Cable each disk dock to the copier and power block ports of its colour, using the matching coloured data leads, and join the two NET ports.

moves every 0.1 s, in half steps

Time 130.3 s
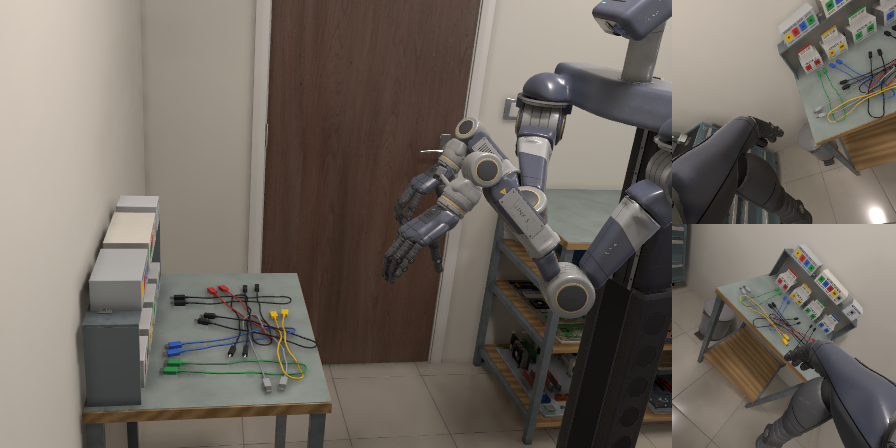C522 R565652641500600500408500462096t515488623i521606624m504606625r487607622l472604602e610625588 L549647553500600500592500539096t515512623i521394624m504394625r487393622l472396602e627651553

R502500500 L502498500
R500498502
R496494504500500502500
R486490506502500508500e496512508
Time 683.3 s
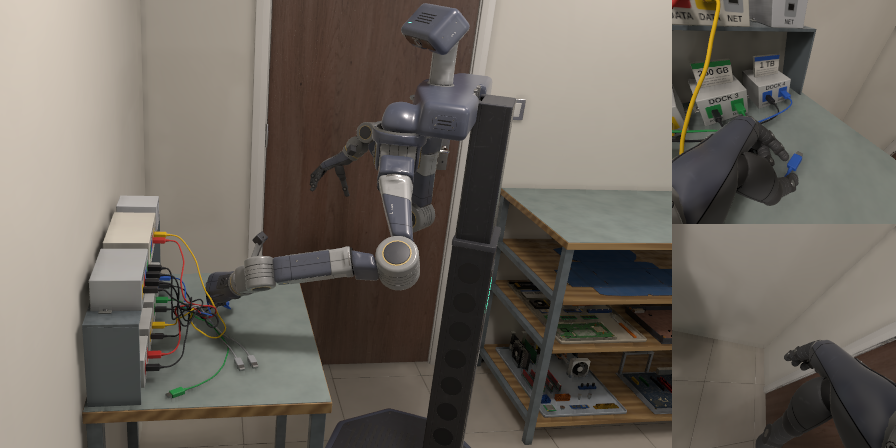C522 R506683780500600500404500529096t515488623i521606624m504606625r487607622l472604602e575686742 L449705625511574567599500484009t515470624i515435625m506457574r490460566l478460559e545655579

L502498501
hold
L504498501500500500500
hold
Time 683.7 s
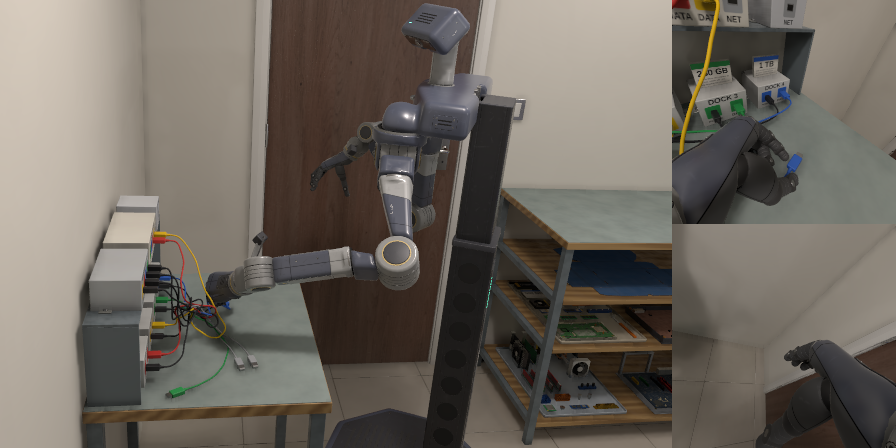C522 R506683780500600500404500529096t515488623i521606624m504606625r487607622l472604602e575686742 L449705625511573567599500484009t515470624i515435625m506457574r490460566l478460559e545655579

hold
L502500501
L502500501500494500500t500502500
L503502503498480499500
L504504508496470499500
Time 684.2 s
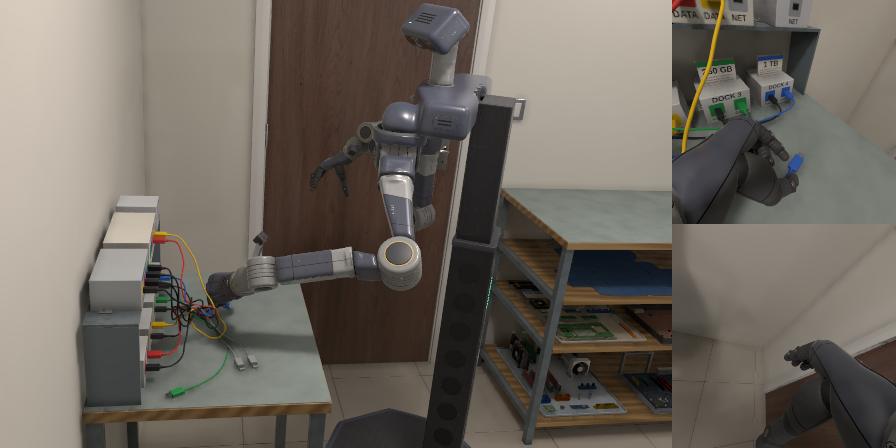C522 R506683780500600500404500529096t515488623i521606624m504606625r487607622l472604602e575686742 L448705625508574567599500488010t515471624i515435625m506457574r490460566l478460559e547655580

L503504510498468499500e535504504
L500504511497468501500e534514512
L500506513497468501500e529516515
L500508513498466499500e523510513
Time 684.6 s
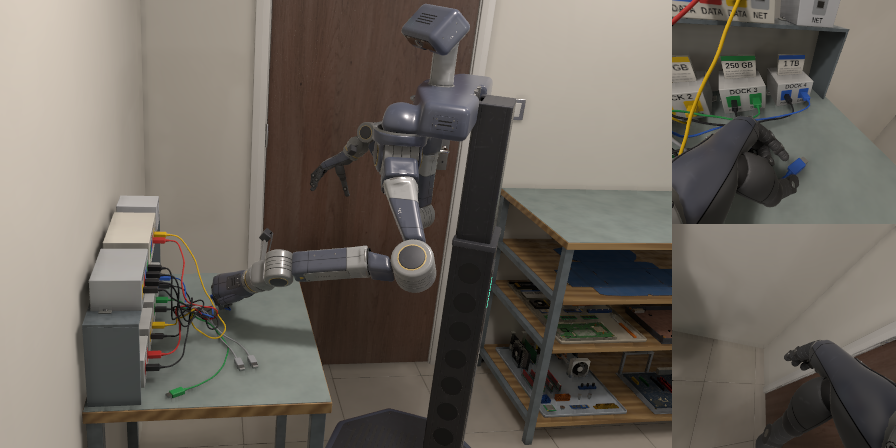C522 R506683780500600500404500529096t515488623i521606624m504606625r487607622l472604602e574686742 L448706627492575566599500513011t515472624i515435625m506457574r490460566l478460559e555657582

L500510513498466499500
L500510513498468499500
L502510511498468499500
L502508507498468499500
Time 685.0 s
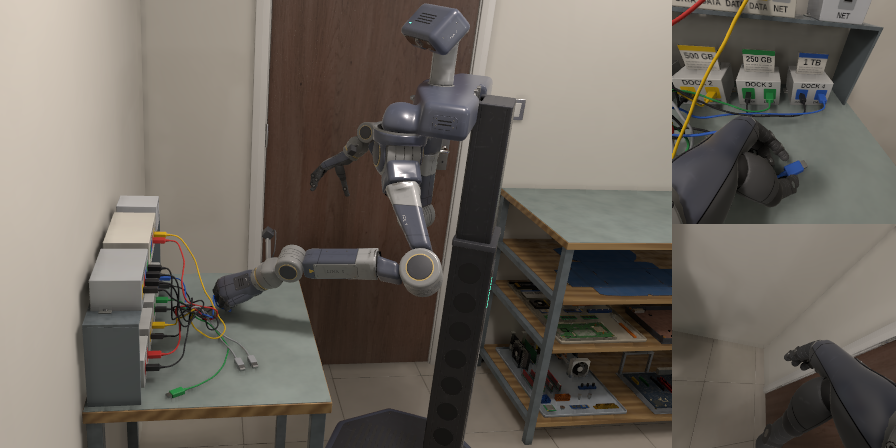C522 R506683780500600500404500529096t515488623i521606624m504606625r487607622l472604602e574686742 L447709630476576561593499537011t515472624i515435625m506457574r490460566l478460559e561666592

L500504504496472499500
L501506503496480499500
L499512502
L501516503
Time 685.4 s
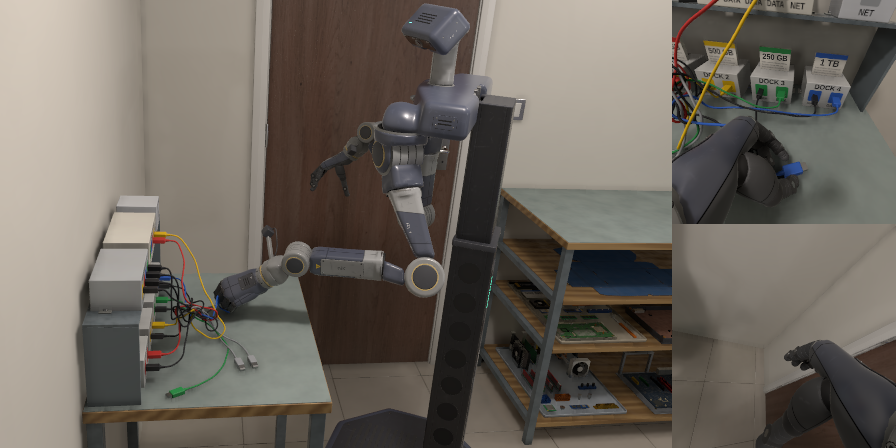C522 R506683780500600500404500529096t515488623i521606624m504606625r487607622l472604602e574686742 L446711631466577554584500554011t515472624i515435625m506457574r490460566l478460559e564675606

L501514503
L502510501
hold
L502502501500500500500i500499500
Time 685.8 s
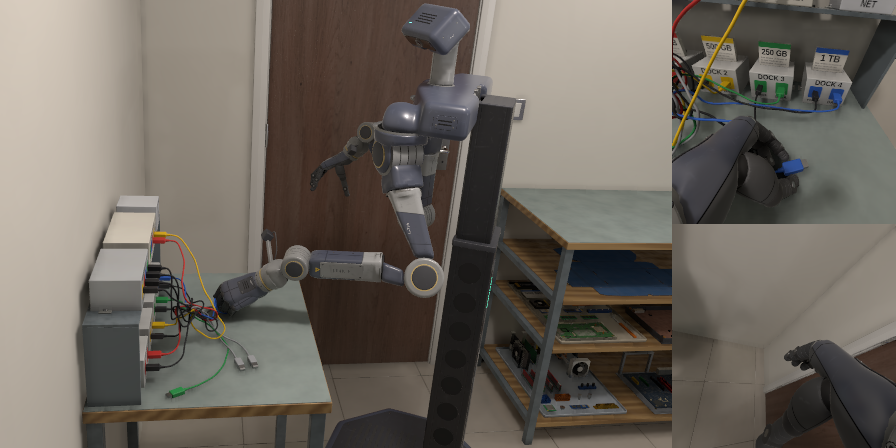C522 R506683780500600500404500529096t515488623i521606624m504606625r487607622l472604602e574686742 L446713631466577554585500553011t516472624i515435625m506457574r490460566l478460559e564675606

Lt499500500
hold
L501502503
L499500504
L499500504t499498500i500502500
L499502504t501493499i501507499m500500498r500500498l501500499
